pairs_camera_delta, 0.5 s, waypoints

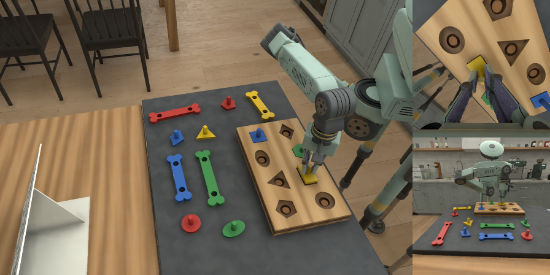R 300 84 904, 1 66 75, -92 -28 26, 14. Base. Camera 822, -1 -66 -75

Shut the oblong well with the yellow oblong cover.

position x=+0 y=+9 z=+10 rotation rx=+0.0 ry=-0.3 rz=-0.4 grip=-6 | base forward=+0 left=+0 turn_left=+0.0
